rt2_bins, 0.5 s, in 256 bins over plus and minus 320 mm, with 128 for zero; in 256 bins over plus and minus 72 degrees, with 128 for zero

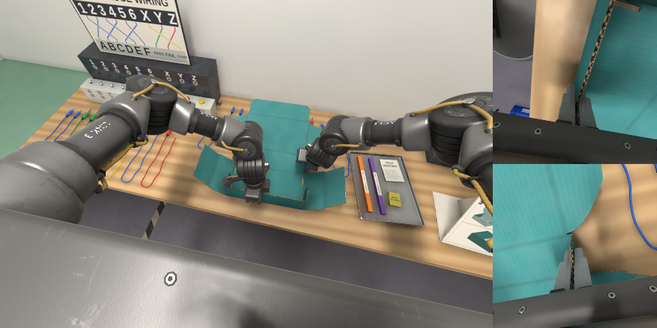R 599 -130 54, 45 1 -89, 1 -100 0, 2. L 420 31 42, 0 -14 -99, 100 0 0, 3. Base. Camera 116 14 743, 52 10 -85, 20 -98 0

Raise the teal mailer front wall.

0 121 128 131 128 95 127 185 128 128 128 128 128 128 253 128 128 128
